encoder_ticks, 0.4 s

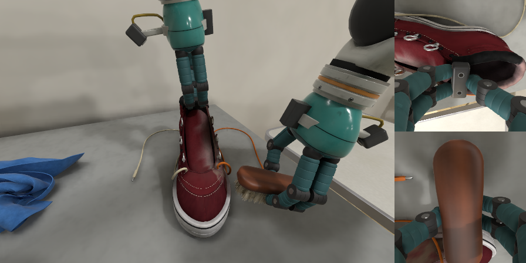R joints 56 69 -61 126 75 -68 -100, 359 -176 852, 7 26 -96, -98 21 -1, 27, tips 0 -22 144, 12 22 146, -12 22 146. L joints 101 24 -81 74 92 -73 -113, 508 -79 951, 12 -15 -98, 99 -7 13, 12, tips 0 14 145, 12 -14 145, -12 -14 146. Torso joints 481. Base. Head -12 30. Camera 197 -19 1061, 85 -18 -50, -21 -98 0
2690,2835,1352,3481,2903,1274,909,27,0,-22,144,12,22,146,-12,22,146,3193,2318,1126,2892,3093,1215,760,12,0,14,145,12,-14,145,-12,-14,146,481,0,0,2048,1912,2391

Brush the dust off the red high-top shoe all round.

2698,2815,1349,3476,2896,1264,923,12,0,8,131,12,-5,135,-12,-5,134,3193,2319,1125,2894,3091,1216,764,0,0,-17,126,12,9,135,-12,11,133,481,0,0,2048,1912,2391
